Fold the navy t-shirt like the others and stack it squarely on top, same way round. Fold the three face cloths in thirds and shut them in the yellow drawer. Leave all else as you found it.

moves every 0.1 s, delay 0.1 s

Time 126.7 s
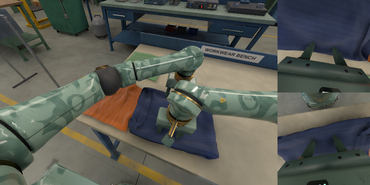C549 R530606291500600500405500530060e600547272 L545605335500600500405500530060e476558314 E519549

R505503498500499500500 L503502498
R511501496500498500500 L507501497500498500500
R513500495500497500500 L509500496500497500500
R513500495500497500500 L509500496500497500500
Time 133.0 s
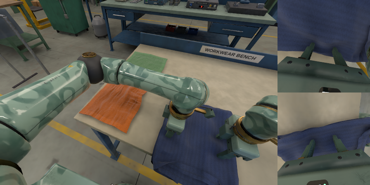C549 R575607280500600500461500408060e630533237 L534606297500600500461500408060e465551320 E519549

E436515
E416519
E416519
E439514
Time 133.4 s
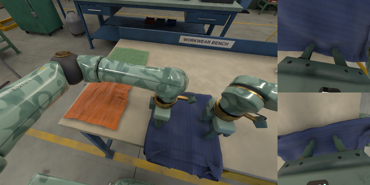C552 R563606295500600500482500402060e626532265 L519605303500600500482500402060e447550311 E506552

hold
hold
hold
hold
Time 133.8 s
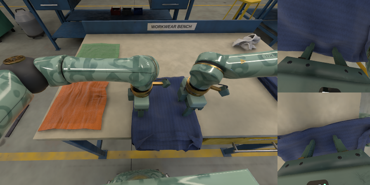C555 R548606307500600500503500400060e616531291 L503604306500600500503500400060e431549299 E494554

hold
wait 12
R500489496500499500490 L500501499
R500479492500499499490 L500502499
R498483484497499499490e500489499 L500502499
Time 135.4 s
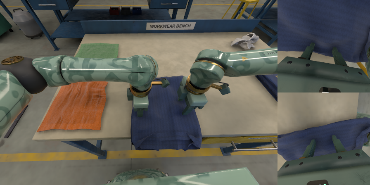C555 R547601306500600500504500400050e616529290 L503604306500600500503500400060e431549298 E494554

R495493476494500500464e496495502
R493498472492500500500
R493498471492500499485
R493498471492500499500
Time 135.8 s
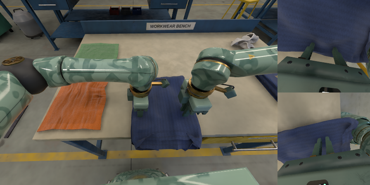C555 R545599295501599490504490401000e615528292 L503605306500600500503500400060e431549298 E494554

R492498473492500500500
R486501482494500500500
R480504490497500500500
R477505494498500500500
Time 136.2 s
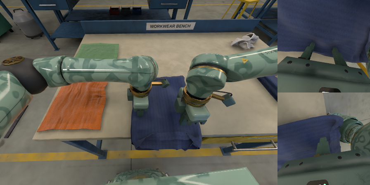C555 R539600287501598482504482402000e609530297 L503605306500600500503500400060e431549298 E494554

R479505495498500500500
R487507497
R495507498
R498507498
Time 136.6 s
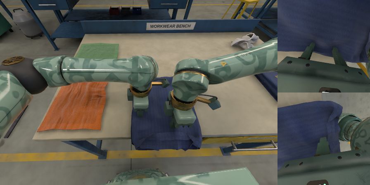C555 R533603285501598480504480402000e603533301 L503605306500600500503500400060e431549298 E494554

R499507497499500501500
R499505493497500500500
R500501488495500500500
R501500486494500500500
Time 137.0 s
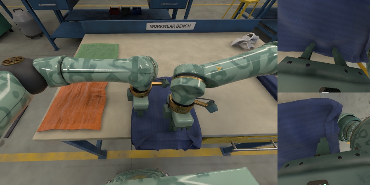C555 R532605282501597476504476403000e602535301 L503605306500600500503500400060e431549298 E494554

R501500485494500499500
R501500485494500499500
R500500485494500499500
R501501484493500499500
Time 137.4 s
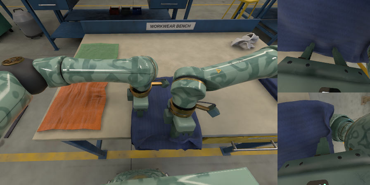C555 R532605277501595468503468405000e603537301 L503605306500600501503501400060e431549298 E494554

R501502483491499499500
R501503483490499499500
R501503483490499498500
R501503482490499497500
